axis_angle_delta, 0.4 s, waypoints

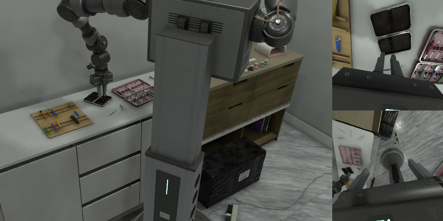R 456 14 1273, 0 0 -100, 0 -100 0, 110. L 224 560 835, 0 0 -100, 89 -46 0, 17. Base. Camera -1187 -377 1828, 78 31 -54, 41 -91 6

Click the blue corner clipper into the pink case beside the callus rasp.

right position: 0.1 0.1 0.0
left position: -13.7 3.8 -1.2; rotation: -0.08 0.03 -1.00 4.0
base: 0.0 0.0 0.0
